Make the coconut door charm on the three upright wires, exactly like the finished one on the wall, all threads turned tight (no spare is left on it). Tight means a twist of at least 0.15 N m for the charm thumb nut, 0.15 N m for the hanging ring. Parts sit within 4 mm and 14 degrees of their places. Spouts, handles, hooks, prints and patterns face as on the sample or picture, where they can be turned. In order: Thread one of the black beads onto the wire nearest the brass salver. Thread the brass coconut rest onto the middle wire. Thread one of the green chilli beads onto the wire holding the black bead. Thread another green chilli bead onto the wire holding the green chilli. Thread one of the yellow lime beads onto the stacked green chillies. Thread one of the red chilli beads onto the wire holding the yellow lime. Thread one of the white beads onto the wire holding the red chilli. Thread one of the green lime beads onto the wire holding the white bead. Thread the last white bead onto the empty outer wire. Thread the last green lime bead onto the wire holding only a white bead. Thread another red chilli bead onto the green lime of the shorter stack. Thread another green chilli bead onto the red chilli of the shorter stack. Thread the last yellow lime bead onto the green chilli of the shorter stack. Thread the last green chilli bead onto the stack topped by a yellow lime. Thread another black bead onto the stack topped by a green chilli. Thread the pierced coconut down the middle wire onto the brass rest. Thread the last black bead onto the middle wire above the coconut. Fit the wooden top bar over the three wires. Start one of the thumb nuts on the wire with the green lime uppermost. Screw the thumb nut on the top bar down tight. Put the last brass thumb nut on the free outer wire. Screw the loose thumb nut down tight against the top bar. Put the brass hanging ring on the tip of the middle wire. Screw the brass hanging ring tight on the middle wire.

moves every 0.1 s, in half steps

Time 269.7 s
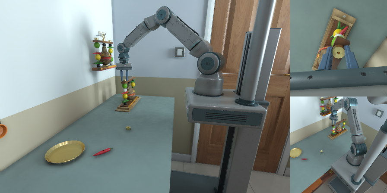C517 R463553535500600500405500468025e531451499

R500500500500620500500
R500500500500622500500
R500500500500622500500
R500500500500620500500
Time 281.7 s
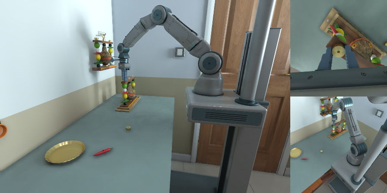C517 R463553535501600500446501584026e525451491

R499500498500548500500
R499500498500588500500
R499500498500568500500
hold
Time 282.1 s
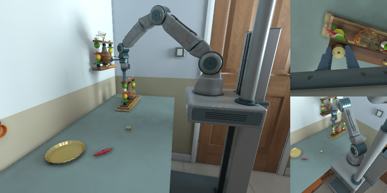C517 R463553535500600500484500599027e523451488

R502500499500506500500
hold
R500500500500502500515
hold
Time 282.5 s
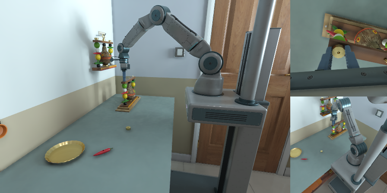C517 R463553535500600500486500599027e523451487

hold
hold
hold
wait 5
R502478501500500500503
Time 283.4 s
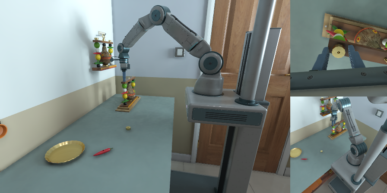C517 R463553535500600500487500599042e523451487

R503458495
R507458460499498504500
R514472423498496509500
R520486392499494511500
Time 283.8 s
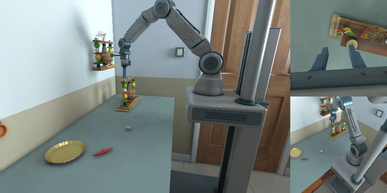C517 R464546527497600499485500599045e528444482

R522496379498492513500
R521506375498492513500
R522516379496494514500e545464462
R521532381496494514500e534476473
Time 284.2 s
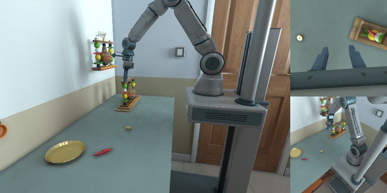C517 R469547500487599497480500598045e538434471

R521550387496492514500
R519564394496492514500
R518576401496492516500
R517586409496492516500
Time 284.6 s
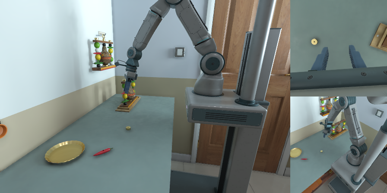C517 R474562475475597493474500596045e539433468

R517590416496492514500
R514596421494492514500
R513598423494494514500
R512596430496494514500e430586565
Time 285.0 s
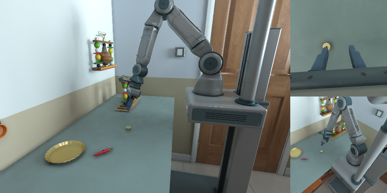C517 R477583458466593489469500595045e527444479

R512590436495494512500e431592550
R508570452495496510500
R505546469496496507500
R504522484
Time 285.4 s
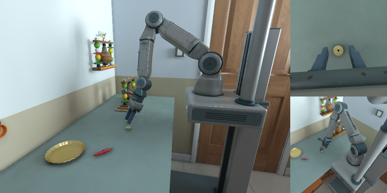C517 R478596449461591485466501594045e516460487

hold
R500500500
hold
R498504501
R500520500
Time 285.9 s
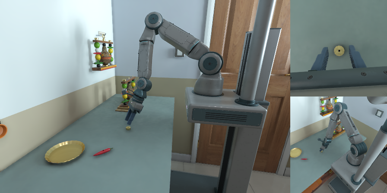C517 R478597448460591485466501594045e515462488

R500538500
R500548500
R500544500
R500526500
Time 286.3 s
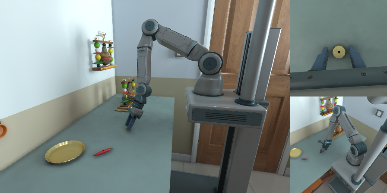C517 R478605448460591485465501594045e510471490

hold
hold
hold
R500500500500500500460
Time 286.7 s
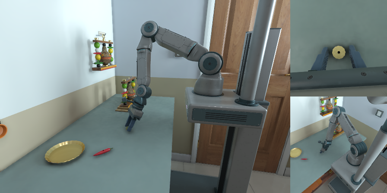C517 R478607448460591485466501594045e510472490

R500500500500500500460
R500500500500500500460
hold
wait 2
R500476500
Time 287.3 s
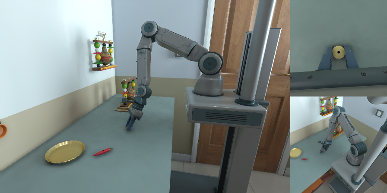C517 R478607448460591485466501594025e510472490

R500448506
R501424533
R502412562
R501410587
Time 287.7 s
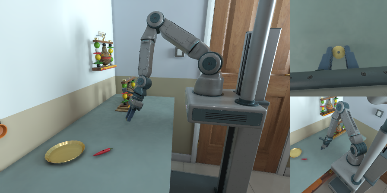C517 R478592455460591485466500594025e520457492

R501416600
R499420607
R499420607
R499422609
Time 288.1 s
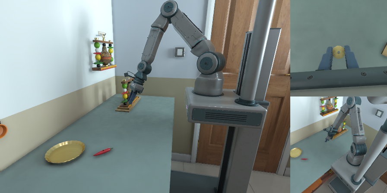C517 R478574477460591485465501594025e541443498

R500428613
R499434617
R500438619e561486528
R498444620e551496531
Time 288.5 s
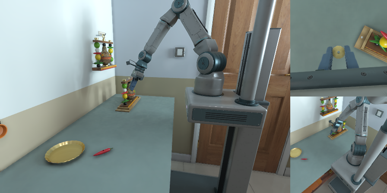C517 R478560502460591485465501594025e556437503

R499450623e540504530
R498456626e531512533
R499460628e524518537
R499466630e514526540
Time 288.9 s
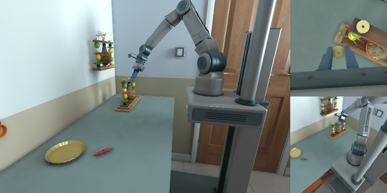C517 R478550529460591485465501594025e563440511

R500472632e509532543
R500478632e502540548
R500482634e496548551
R500488634e491558553
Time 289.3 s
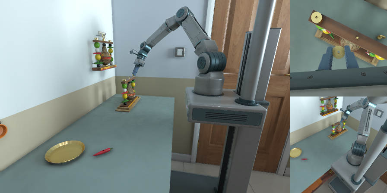C517 R478545554461591484465501594025e564448521

R500494632502502499500e485570555
R499502628
R498506620
R499510594
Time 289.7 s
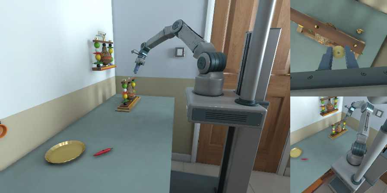C517 R479545585461591485466501594025e560465532

R498508563
R497502532
hold
hold
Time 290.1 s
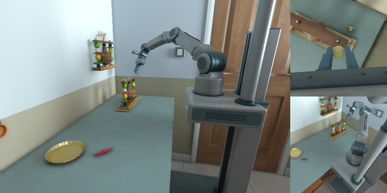C517 R479546593461591485466501594025e556473536

hold
R500500500
R498500499
R486502494
R474504489
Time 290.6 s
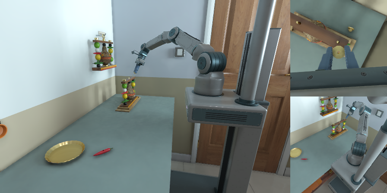C517 R477546593461591486466500594025e556473535

R471510486
R478512488
R488508493
hold
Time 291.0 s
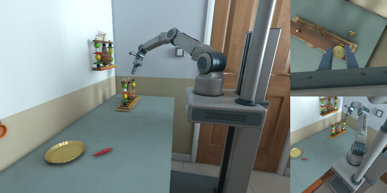C517 R473548591461591485466500594025e553475535

hold
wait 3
R500502500
R501506502
R501510502
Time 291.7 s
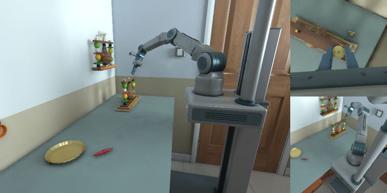C517 R473549591461591486466500594025e553475535

R500512500
R499512498
R499512498
R500512500
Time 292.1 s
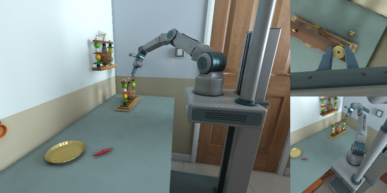C517 R472551591461591486466500594025e552476535

hold
R500500500
hold
hold
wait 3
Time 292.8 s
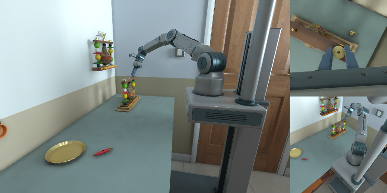C517 R473552591461591486466500594025e552476535

R500500500500500500511
hold
hold
R500500500502500493500
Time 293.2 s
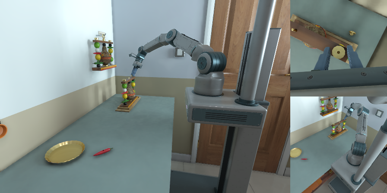C517 R473552591461591486466500594036e552476535

R502502499507500481500
R502504499512500465500
R502502501517500453500
R502502501517500453500
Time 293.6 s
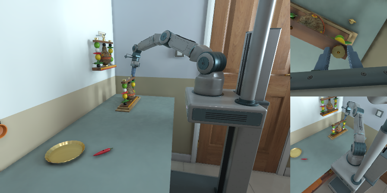C517 R473552591482598493466501594036e542479531

R504500501514498464500
R504500499511466480500
R502500499504420493500
R500500500501392498500
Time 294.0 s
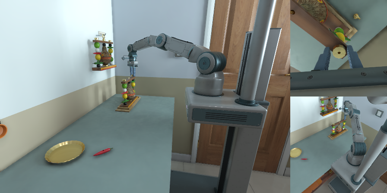C517 R474552591500600500442500581036e534484528

R501500502500386500500
R500500500500384500500
R500500500500384500500
R500500500500384500500
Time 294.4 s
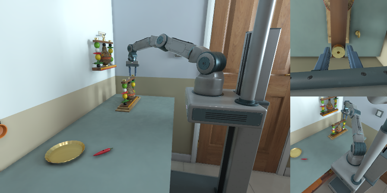C517 R474552591500600500400500509036e535485529

R502500499500384500500
R499500498500386500500e509508510
R499500498500386500500
R501500502500384500500
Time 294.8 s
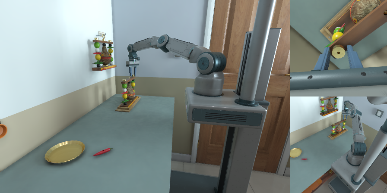C517 R474552591500600500435500424036e537486531

R500498500500384500500
R500500500500384500500
R500500500502384499500
R500500500500384500500
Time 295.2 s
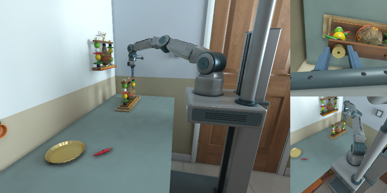C517 R474552591500600500516500401036e538487531

R500500500500384500500
R500502500500386500500
R500500500500386500500
R500498500500384500500e510506505
